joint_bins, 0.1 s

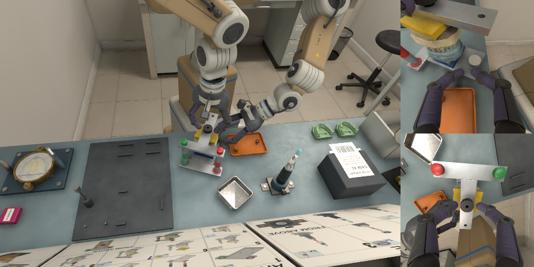R joints 89 10 -127 105 -54 -9 -48, 305 -153 126, 0 -1 -100, -65 -76 1, 34, tips 0 -26 146, 0 25 147. L joints 45 -5 -96 36 -36 24 108, 283 -87 26, -22 -73 -64, -96 29 0, 12, tips 0 15 146, 0 -14 146. Torso joints 708. Base. Camera 677 -377 630, -55 30 -78, 44 90 4

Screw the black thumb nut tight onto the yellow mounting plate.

128 128 128 128 128 128 128 70 128 128 128 128 128 128 128 128 128 128 128 128 128 27 128 128 128 128 128 128 128 128 128 128
